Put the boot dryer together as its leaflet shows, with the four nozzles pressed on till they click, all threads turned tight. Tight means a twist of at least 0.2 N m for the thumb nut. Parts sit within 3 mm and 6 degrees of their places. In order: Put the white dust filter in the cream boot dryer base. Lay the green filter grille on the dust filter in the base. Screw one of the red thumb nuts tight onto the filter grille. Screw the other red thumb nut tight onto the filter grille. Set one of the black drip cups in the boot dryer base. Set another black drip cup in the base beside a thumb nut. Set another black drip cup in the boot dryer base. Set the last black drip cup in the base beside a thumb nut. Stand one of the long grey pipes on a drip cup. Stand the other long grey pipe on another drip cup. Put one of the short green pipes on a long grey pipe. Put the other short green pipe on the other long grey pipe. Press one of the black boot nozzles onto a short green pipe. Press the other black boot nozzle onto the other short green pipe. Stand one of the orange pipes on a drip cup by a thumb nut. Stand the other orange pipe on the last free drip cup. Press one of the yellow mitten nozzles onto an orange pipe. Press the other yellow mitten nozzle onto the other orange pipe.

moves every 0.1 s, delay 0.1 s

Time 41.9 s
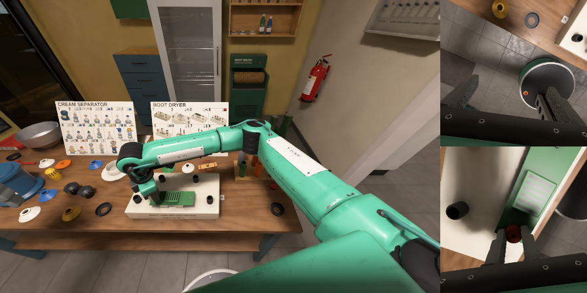C542 R437630322500600501547501412025e528572344 L374577285500600500596500527110e341545201 E485542

R500499500500561501500e501512498
R500499500499561501500
R500499500499561501500
R501499500500561501500
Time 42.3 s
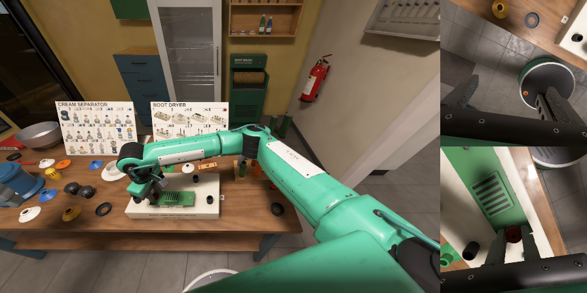C542 R437630322500600501462500407025e528577343 L374577285500600500596500527110e341545201 E485542

R501499500500561501500
R501499500500561501500
R501499500500561501500e500515496
R501499500499562502500
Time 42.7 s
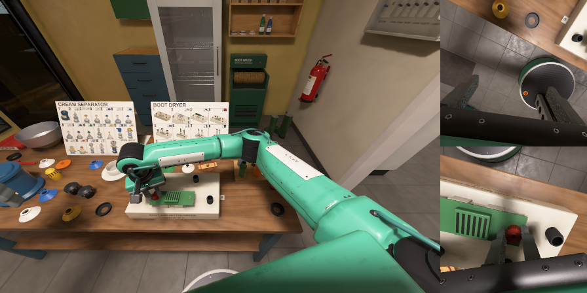C542 R437630322500600501405500470024e528581342 L374577285500600500596500527110e341545201 E485542

R501499500499561502500
R501499500500561501500
R501499500500561500500
R501499500500557501500
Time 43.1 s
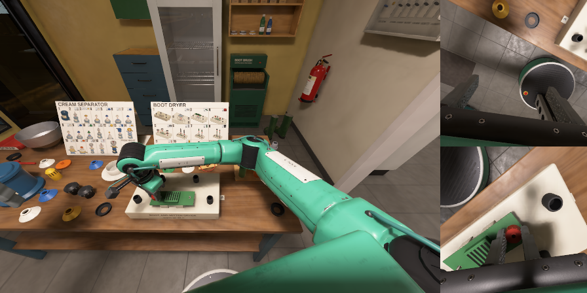C542 R437630322499600501416499554024e528587340 L374577285500600500596500527110e341545201 E485542

R502499500500537501500
hold
hold
hold
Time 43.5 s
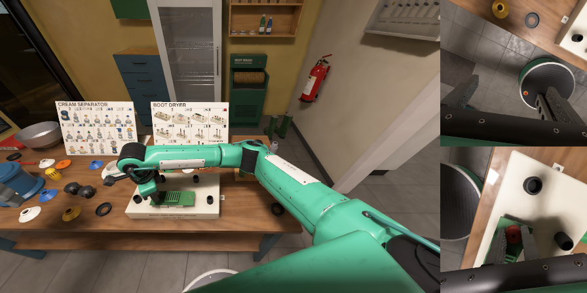C542 R437630322499600501447499585024e528591339 L374577285500600500596500527110e341545201 E485542

R502499500500475499512
R502499500501451499500
R501499499501440500500
R500499499501439500500
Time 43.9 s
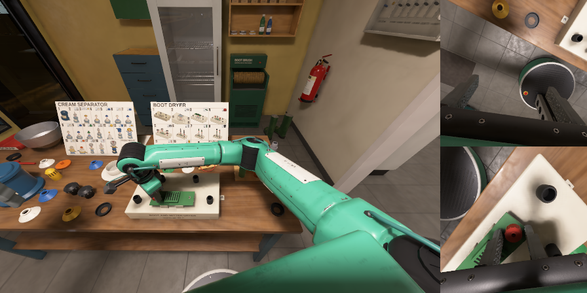C542 R437630322499600501416499554036e528588340 L374577285500600500596500527110e341545201 E485542

R501499499501438500500
R501499499501439499500e500489503
R501499499500439499500
R501499499500439500500
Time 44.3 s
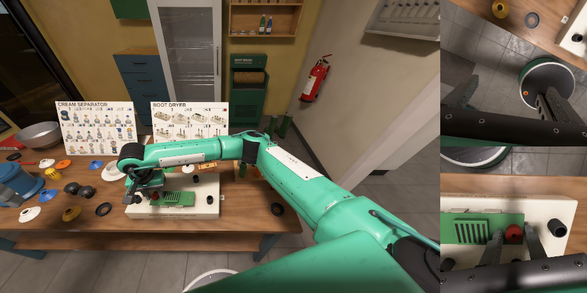C542 R437630322499600501405500470036e528582342 L374577285500600500596500527110e341545201 E485542

R501499500500439500500
R501498500501439500500
R501499499501439500500
R501499499501439500500
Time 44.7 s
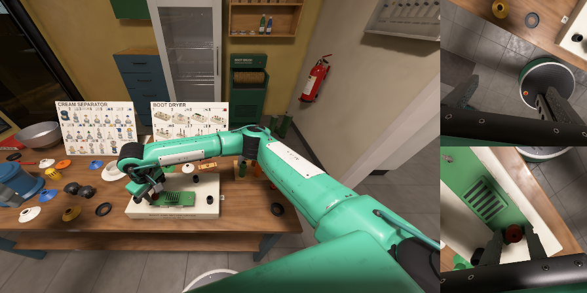C542 R437630322499600501463500407036e528577343 L374577285500600500596500527110e341545201 E485542

R501499499501439500500
R501498499501439500500
R501499499501439499500
R501499499501438499500
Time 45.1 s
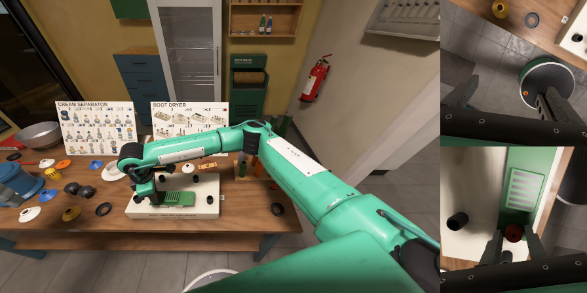C542 R437630322499600501548502412036e528573344 L374577285500600500596500527110e341545201 E485542

R501499499500439499500
R501499500500440499500
R501499500500439500500
R501499499501439500500
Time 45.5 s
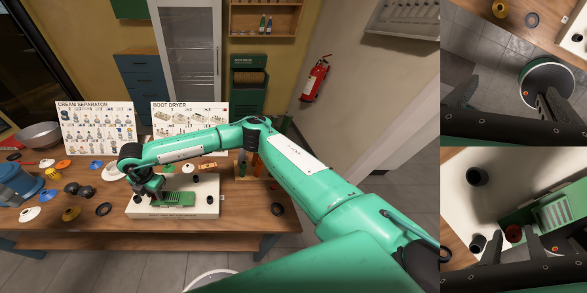C542 R437630322499600501598501480036e528569344 L374577285500600500596500527110e341545201 E485542

R501499499501439500500
R501499499501439499500
R501499500501439499500
R501499500501439500500
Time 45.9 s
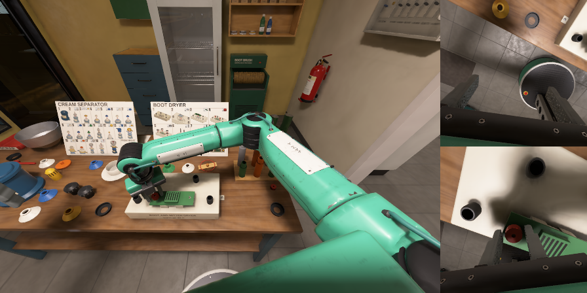C542 R437630322499600501577500563036e528567344 L374577285500600500596500527110e341545201 E485542

R501499500500439500500
R502499499501443499500
R501499499501464499500
R501499499500486500500
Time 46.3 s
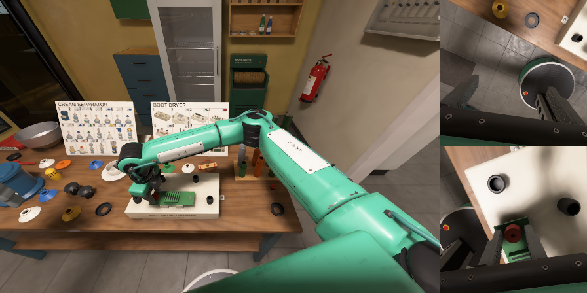C542 R437630322499600501506499600036e528565344 L374577285500600500596500527110e341545201 E485542

hold
hold
hold
hold
R501499499500524500478e498505499
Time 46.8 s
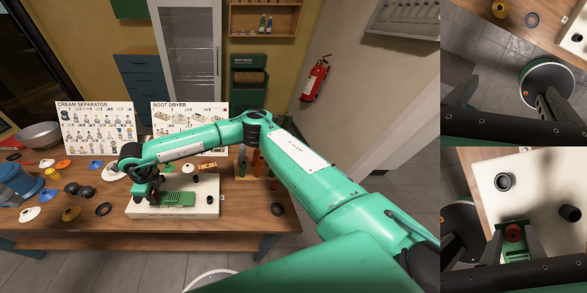C542 R437630322499600500501500600036e528564344 L374577285500600500596500527110e341545201 E485542

R501499499500549500500
R501499499500561501500
R501499500499561501500
R501499500499561501500
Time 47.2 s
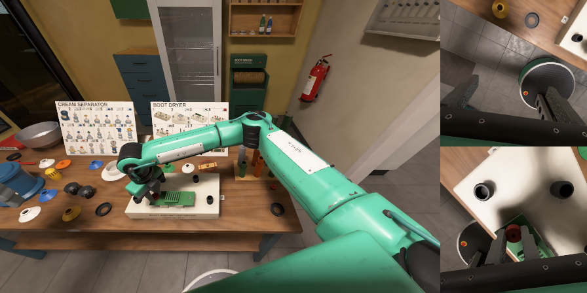C542 R437630322499600501553499585024e528566344 L374577285500600500596500527110e341545201 E485542

R501499500499562501500
R501499500499561501500
R501499500499561501500e500510499
R501499500500562501500
